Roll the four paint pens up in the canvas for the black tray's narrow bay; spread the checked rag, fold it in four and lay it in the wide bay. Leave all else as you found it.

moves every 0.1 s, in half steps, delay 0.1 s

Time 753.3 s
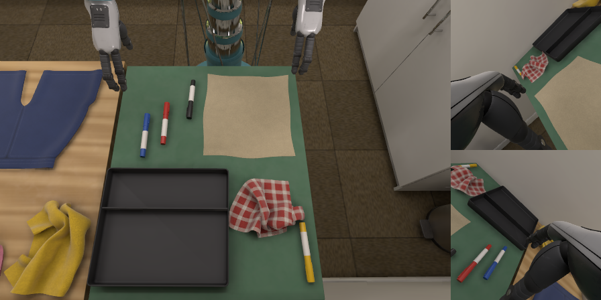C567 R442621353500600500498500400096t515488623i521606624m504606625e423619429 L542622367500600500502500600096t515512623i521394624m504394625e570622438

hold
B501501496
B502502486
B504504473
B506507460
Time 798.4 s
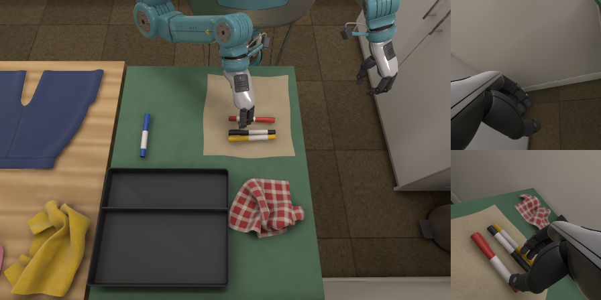C567 R510658344500600500522500403042t515518624i521576626m504576625e450636407 L602657367497600498441500580025t515473625i522434625m505433626e601633456

R403496483502442501500
R403500483502442501500
R401500482501444498500
R401500482501446498500
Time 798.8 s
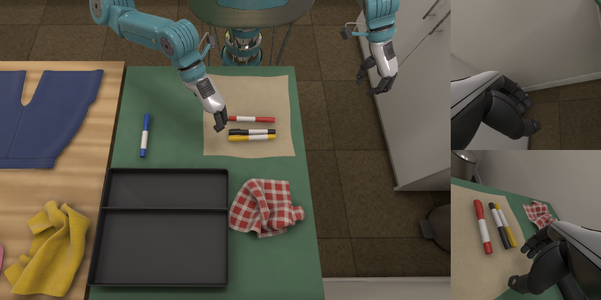C567 R489658341499600500561500421045t515517624i521577626m504577625e424627406 L602657367497600498441500580025t515473625i522434625m505433626e601633456

R401500482501446498500
R401500482500444500500
R401502482502444501500
R401502482503444499500
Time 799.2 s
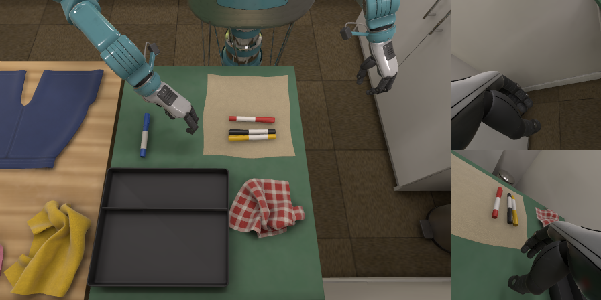C567 R467658337499600500588500452045t515517624i521577626m504577625e406613405 L602657367497600498441500580025t515473625i522434625m505433626e601633456

R403504483501444498500
R409508484500446500500
R430516488500456500500
R456522493500466500500
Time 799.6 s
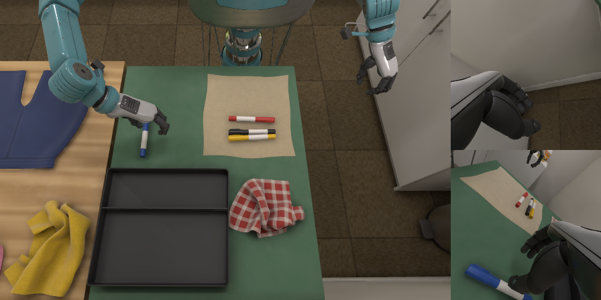C567 R447659333500600500599500490045t515517624i521577626m504577625e402606400 L602657367497600498441500580025t515473625i522434625m505433626e601633456

R481516497
R494506499499494502500
hold
hold
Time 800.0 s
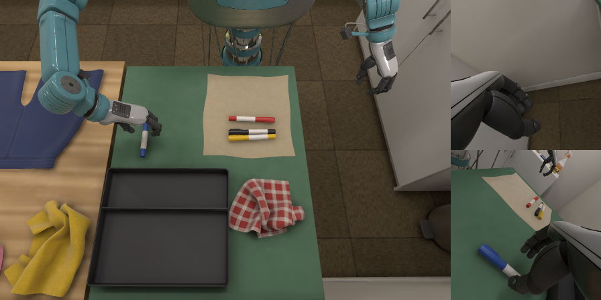C567 R443661332501600500600499501045t515517624i521577626m504577625e404606397 L602657367497600498441500580025t515473625i522434625m505433626e601633456

R500508500502502501500t500503500i500497500m500497500
R499518502502504501500t500506500i500495500m500495500
R498528504500504500500t500505500i500494500
R498532504500504500500t500502500i500498500m500499500
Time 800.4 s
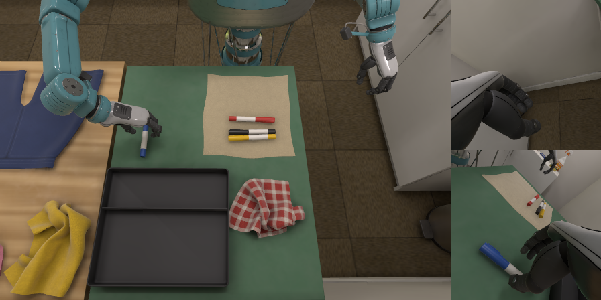C567 R443664333500600500600500500039t515520624i521574626m504574625e405606397 L602657367497600498441500580025t515473625i522434625m505433626e601633456

R499528502t500506499i500495499m500498500
R499520502500502500500t500501500i500498500m500499500
R499512502t500506499i500494499m500497499
Rt500498500i500502500m500499500
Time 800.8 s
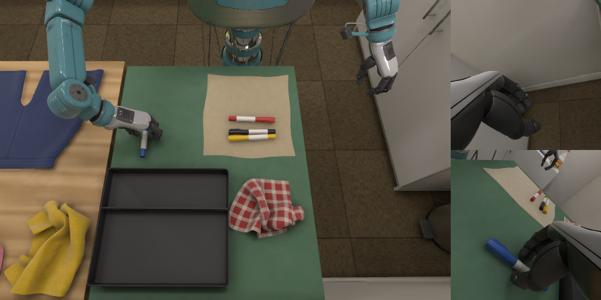C567 R442669333500600501600500498032t515524624i521570625m504572625e406608398 L602657367497600498441500580025t515473625i522434625m505433626e601633456

hold
Rt500500501i500499501m500499501
Rt500503500m500496500
Rt500504500i500495500m500495500
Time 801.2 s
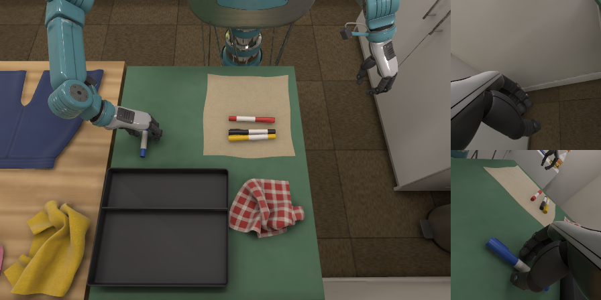C567 R442670333500600500600500498031t515524624i521570626m504571625e406608398 L602657367497600498441500580025t515473625i522434625m505433626e601633456

Rt500504500i500493500m500495500
Rt500503500i500494499m500495500
Rt500503500i500494500m500495500
Rt500503500i500494500m500495500
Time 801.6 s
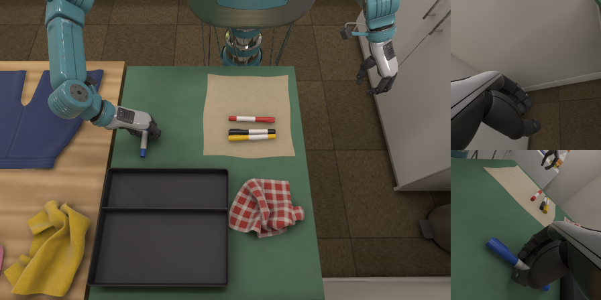C567 R442670333500600500600500498020t515528624i521562625m504564625e406608398 L602657367497600498441500580025t515473625i522434625m505433626e601633456

Rt500503500m500495500
Rt500503500i500494500m500495500
Rt500504500m500495500
Rt500499500i500499499m500495500
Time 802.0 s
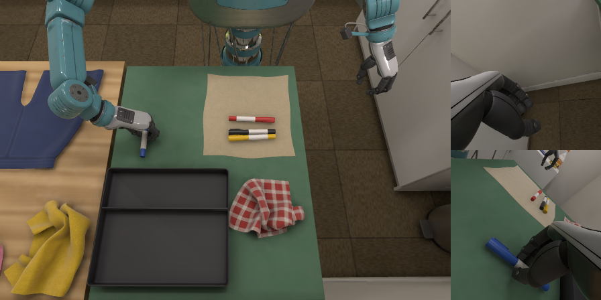C567 R442670333500600500600500498013t515530624i521557626m504559625e406608398 L602657367497600498441500580025t515473625i522434625m505433626e601633456

R500500500t500503499i500496498m500499499
R500500500t501510497i499493497m500498498
R500494500t501517495i499490497m500498498
R500486500t501517495i499489497m500496498
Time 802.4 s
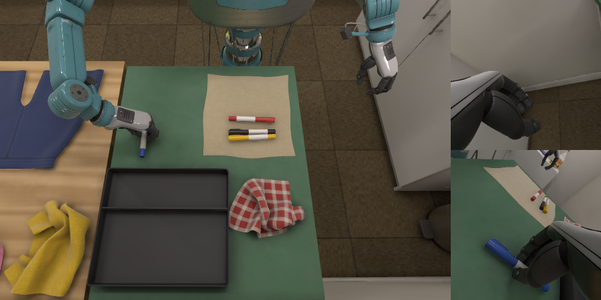C567 R443670333500600500600500498011t515530624i521556625m504557625e406608398 L602657367497600498441500580025t515473625i522434625m505433626e601633456

R500472500i499489496
R500462500
R500458500
R500462500t502516495
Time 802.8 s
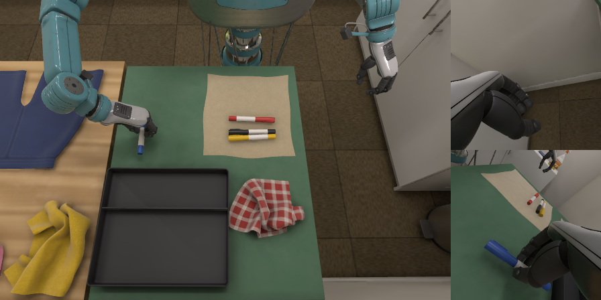C567 R443663333500600500600500498010t515531624i521555626m504557625e404607398 L602657367497600498441500580025t515473625i522434625m505433626e601633456

R500478500
hold
R500500500
hold
R504500500500502500500
R524500506500512500500
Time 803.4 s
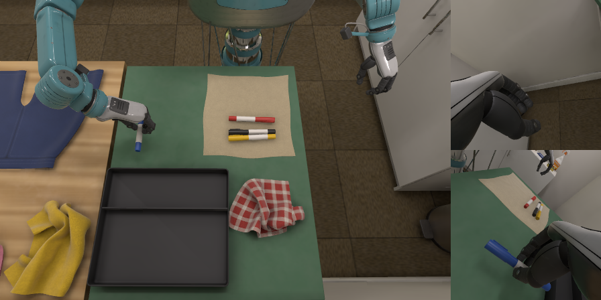C567 R443659333500600500600500498010t515531624i521555626m504557625e403605398 L602657367497600498441500580025t515473625i522434625m505433626e601633456

R547500513500528500500
R577500522499544502500
R600498529499556502500
R611498533500562500500
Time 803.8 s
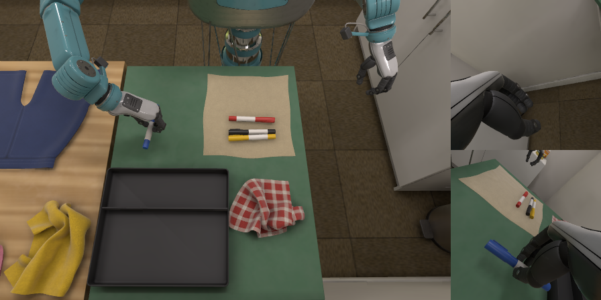C567 R452659336499600500598501478010t515531624i521555626m504557625e402607403 L602657367497600498441500580025t515473625i522434625m505433626e601633456

R613498534499564497500
R615498535499564497500
R614496532499564497500e579580514
R613496530498564499500
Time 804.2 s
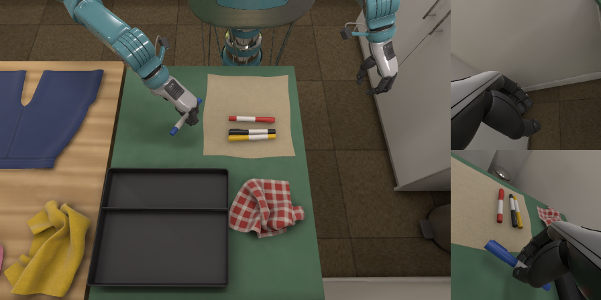C567 R477659343499600501578501437010t515531624i520555625m504557625e407615407 L602657367497600498441500580025t515473625i522434625m505433626e601633456

R609496529498564499500
R610498530500564500500
R610504530499564502500 L496500498500504500500t500502500i500497500m500498500
R602520528499564502500 L476502481500524500500t500507500i500493500m500494500
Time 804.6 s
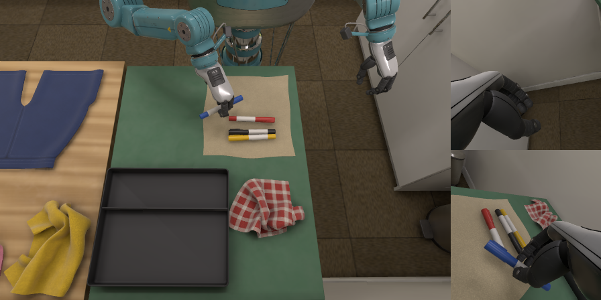C567 R501658350501600500540500408009t515532624i520555625m504557625e433633410 L602657367497600498441500580025t515473625i522434625m505433626e601633456

R588536526499560502500 L455502465500546500500
R553542514499538502500 L445502458500556500500
R520540501 L442502456500560500500
R500534487e495498493 L440502455498560499500
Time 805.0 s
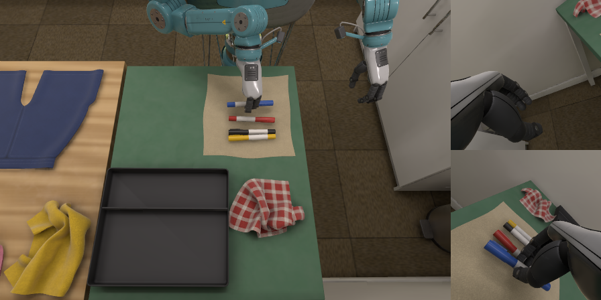C567 R519664355500600500501500400009t515532624i520555625m504557625e458639416 L594657361497600499465500594037t515479625i522427625m504427626e607632451

R498524478 L442502456498560499500
R499512477 L443502457500558500500
R499504479t502512497i500492497m500497499 L443502457499558502500
R499504488t501504499i500497499m500499500 L442502456499560502500
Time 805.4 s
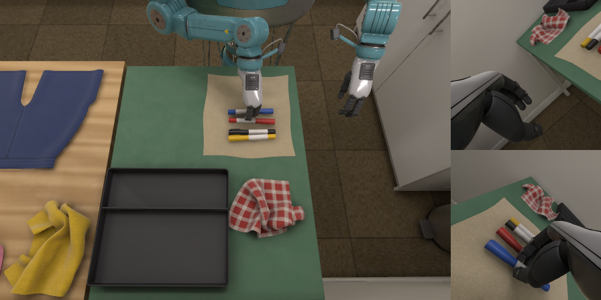C567 R519669351500600499500499400009t515532624i520555625m504556624e458638414 L581658352499600500509500600038t515480625i522427625m504427626e614630439

Rt500499500i500501500m500501500 L442502456499560502500
R498498499t500499500i500502500m500502500 L443502457499558502500
R498488499t500499500i500502500m500504500 L442500456497558501500
R498472499t500498500i500502500 L442500456497560501500
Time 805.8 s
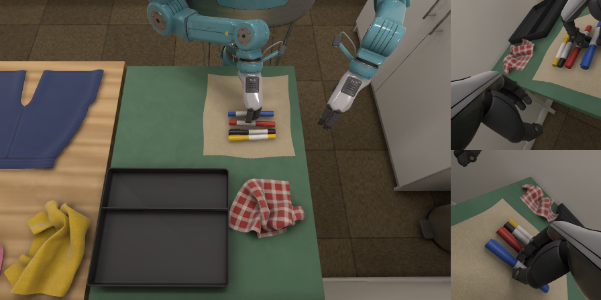C567 R519669350500600499501499400012t515530624i521557626m504557624e458638413 L569658342498600500550501586038t515480625i522427625m505427626e617628423

R496462498500496500500i500504500m500504501 L442502456499560502500
R488472485500478500500t500493500i500511500m500509501 L443502457499558502500
R476488472502458501500t500489500i500515500m500513501 L443502457500558500500
R470496466500450500500t500492500 L442506456498558499500
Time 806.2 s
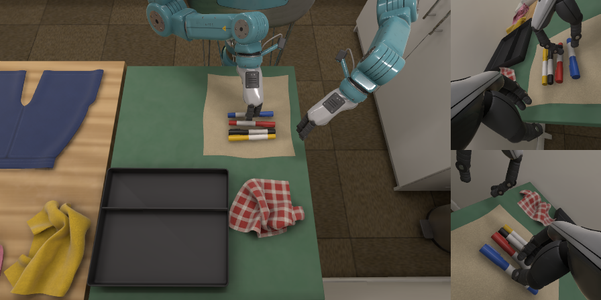C567 R518662349500600499507499400020t515527624i521561626m504562625e457637411 L556659333498600500583501556038t515480625i522427625m504427626e614624405

R469496464500448500500t500497500 L443510457497558501500
R470496466501448498500 L451522463499558502500
R470496466501448498500 L459532470499554502500
R468496466500448500500e435462455 L475524483497534501500
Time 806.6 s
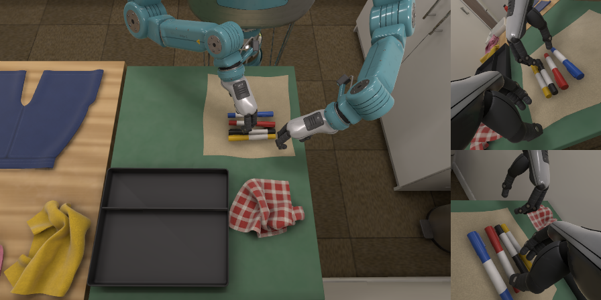C567 R512662341500600500544500410038t515520624i521573626m504573626e443633403 L545662324498600500599502516038t515480625i522427625m504427626e602619387

R468496466500448500500
R470498466501448498500
R471498465501448498500 L502500501500500500500
R469498464501448498500
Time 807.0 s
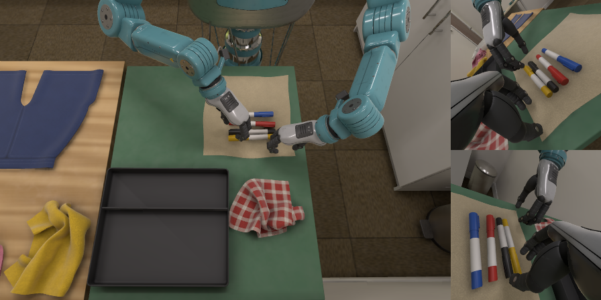C567 R505661334500600499575500434038t515521624i521573626m504573626e431625394 L541665322498600500600502500038t515480625i522427625m504427626e597617382

R468500466501448498500
R470502466499448497500
R470508466499448497500
R476518472500448500500
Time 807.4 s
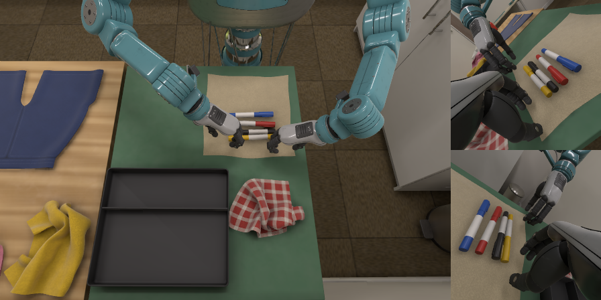C567 R498661326501600500595499468038t515521624i521573626m504573626e428616385 L541665322498600500600502500038t515480625i522427625m504427626e597617382

R482526477500452500500 L501502498
R492532489500468500500 L501516498
R497534496 L500528500
R500528500 L499528502
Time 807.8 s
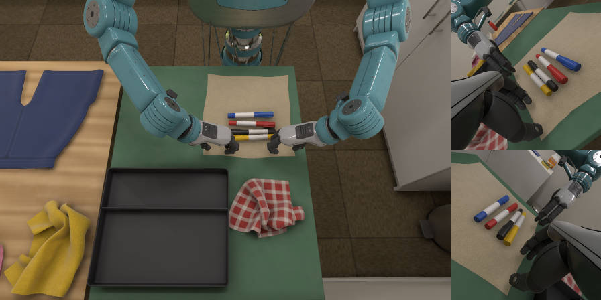C567 R495666321502600500600498500038t515521624i521573626m504573626e433613378 L542666321498600500600502500038t515480625i522427625m504427626e596617382

R500520500 L500520500
R500512500 L500512500
hold
hold
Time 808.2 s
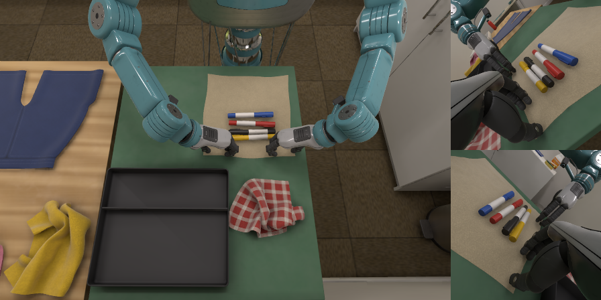C567 R495670321502600500600498501038t515520624i521573626m504573626e435614378 L541670322498600499600502500038t515480624i522427625m504427626e595617383

Lt499499500
R497506501 L502506501
R497504501 L502504501
R500502500t500501500i500499500m500499500 L500502500m500501499
R504502500t501511499i500492499m501495499 L496502500t501489498i499506499m500504499
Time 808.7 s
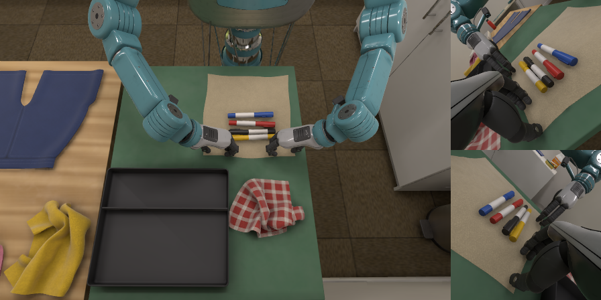C567 R495670321501600500600499501038t515521624i521573626m504573626e435614378 L542670322498600500600502500038t515480624i522427625m504427626e595617383

R507502499t502520496i500486497m501492498 L494502499t502480496i499512498m500507498
R509502500t502527492i500483495m501490497 L491502500t502473492i499516496m500509497
R509502500t502522493i500486496m500491498 L491500500t502479494i500514497m500509498
R506500501i500491497m500493498 L493500501t501487495i500510497m500508498
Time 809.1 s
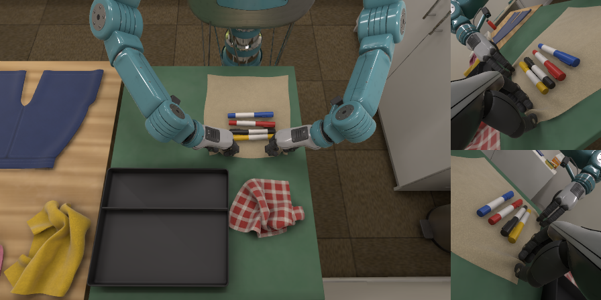C567 R496670321502600500600498501005t517542620i521558622m505564623e436614378 L540670322498600500600502500007t517459620i520440622m505435623e594618382

R506500501t501508498i500493499m500495499 L494500499t500493498m500506499
R509500500t501508497i499492498m500496499 L494500499t500492498i500508498m500505500
R507500499t501509497i499491498m500496500 L494500499m500504500
Rt501511496i499489497m500496500 Lt501491497i499510497m500504500
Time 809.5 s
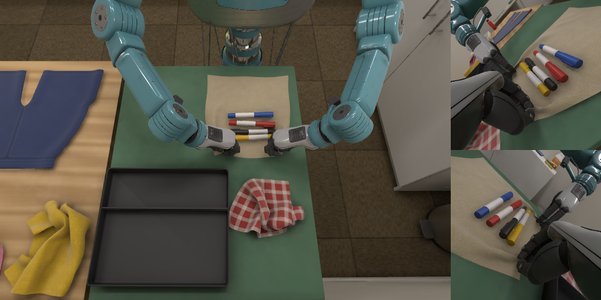C567 R498670321502600500600498501000t516544620i521557623m505558622e437614378 L539670322498600500600502500000t517455619i521442623m505442623e593618382

Rm500496499 Lt501489496i499512496m500505499
Rt501512495i500488496m500496499 Lm500505499
Rt502514494i499487495m500495499
L500498500t501487494i499513495m500505498
Ri499486495 Li499514495
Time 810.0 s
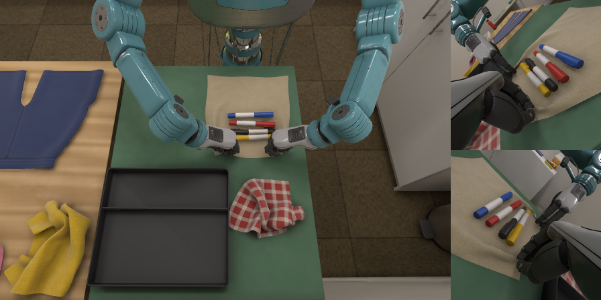C567 R498670321502600500600498501000t516544620i521557624m504555623e437614378 L538670321498600500600502500000t517455620i521442624m504444623e593618382

Rt502515494m500496499
Lm500505498
Ri499485494m500495498 Lt501486494
Rt502516493 Li500514495
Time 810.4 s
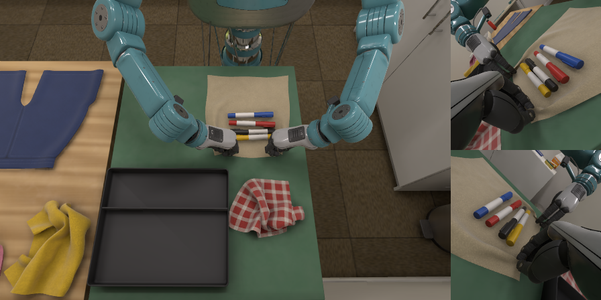C567 R498670321502600500600498501000t516544621i522556625m504554623e437614378 L538670322498600500600502500000t517455620i521442624m504445623e593618382

hold
Rm501495498 Lt501485494
Li498515494m501504499
R500500500t503516493
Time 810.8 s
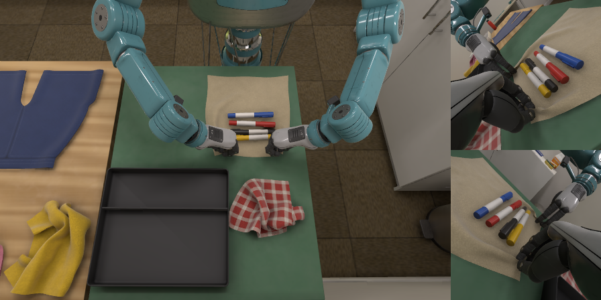C567 R498670321502600500600498501000t515545621i522555625m504554623e437614378 L538670322498600500600502500000t517454621i522442625m504447623e593618382

R499498502498500499500t502514494m500495498 L502498501t501487494
R498486508491500500500t502512495i498488495m500496498 L503488508494500499500t501489496i500514495m500503499
R498474517484500501500t502510496i498489496 L502474517485498499500t502491497i500513496
R496460529475500501500t502508497i498490497m500496499 L503460529473498500500t501493497i500512496m500502500
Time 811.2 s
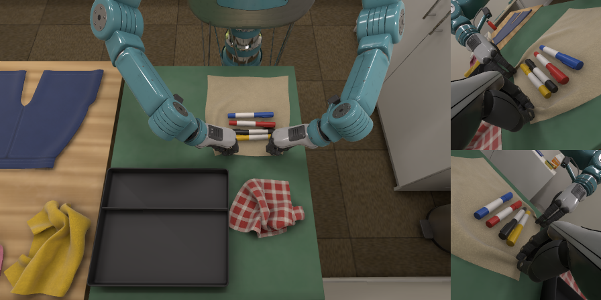C567 R498669322502600497600498501000t515545621i522555625m505554624e435614379 L538669322498600498600502500000t515454621i520442625m505448623e594618383

R495450540468500501500t502507498i498491497m500497499 L505452539466500500500t501493497i499511496
R496452552463500501500 L505454552464500499500t501493497e552524565
R498462560463500501500m500497499 L503462560464500499500
R502476566464500499500 L499476567462500499500t500494498
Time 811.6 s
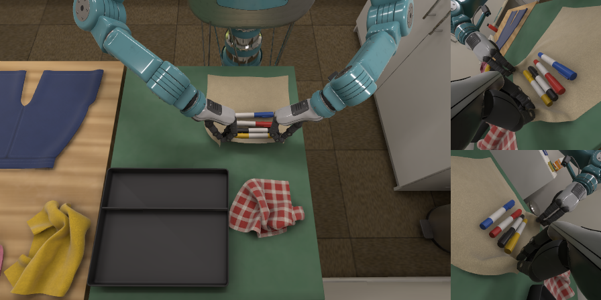C567 R497659329501597475600499501000t514545622i521555625m504554624e422616388 L539659329499597475600501501000t516455622i521442625m505449623e606623395

R502492571464500499500t502507498 L499492572462500499500i499510497
R501508572463500501500 L499508572464500499500
R501520568463500501500 L498520569466500500500
R501522555470500500500 L498522555471500499500
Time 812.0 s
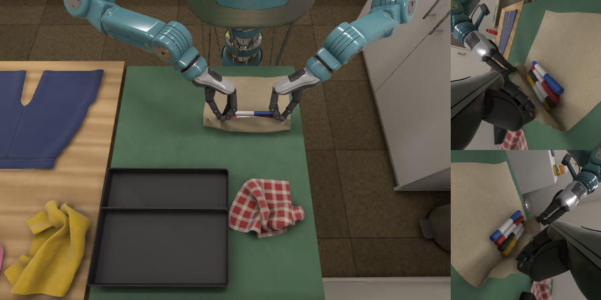C567 R497656343500586449600500500000t514545622i521556625m504554625e413619404 L539656343500586449600500501000t516455622i521443626m505449623e614627413

R500518538479500501500t502506498i500491497 L500518538478500500500
R495512518488500501500t502501499i500496498m500501499 L506512519t500499500i500505498m500496501
R488504505t501490501i500505499m500508500 L511504506t500510502i500496499m499489502
R485500499t501483502i500511500m500513501 L514500498t499517502i500491499m499486501
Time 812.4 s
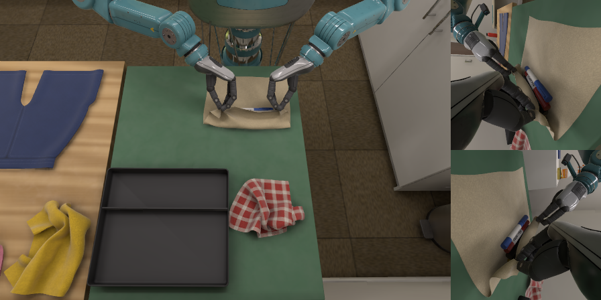C567 R496660351500577436600500500000t514544622i521556625m504554625e411622416 L540660352500577436600501501000t516455622i521443626m505449623e617628427

R485500499t501491502i500503500m500504501 L514500498t500509502i500498500m500495501
R488494501t500491501i500506501m500505501 L512492499t500508501i500495501m500495501
R492484503503500499500t500491500i500508500m500507500 L510484503t500509500i500493500m500492500
R496478516512500499500t500488500i500512500m500511500 L507480517512502499500t500512500i500489500m500488500
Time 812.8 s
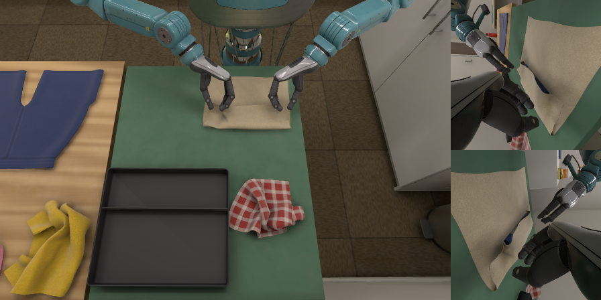C567 R493659351500576436600500501015t515532624i521562625m504562625e408620417 L542659352500577436600500501015t515468624i521438625m504438625e620627427

R500478531522500500500t500491500i500509500 L500480534523502499500i500491500m500491500e505496491
R504482545530500500500 L499482545530500500500e502500492
R505490552534500500500 L498490551533500501500
R504500554535500498500 L499498554535500502500
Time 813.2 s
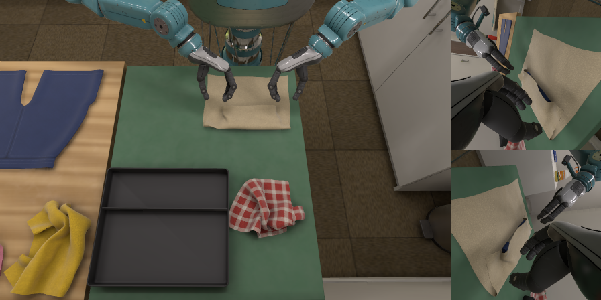C567 R493655358501585447600500501037t515521624i521573625m504573625e406617415 L543655358500585447600500500037t515479624i521428625m504427625e621626425

R505508552535498498500 L499506554536500501500
R505512552534498500500 L500512552534500500500
R505514552534500500500 L498514551533500501500
R506514553534500500500 L498516551535500502500
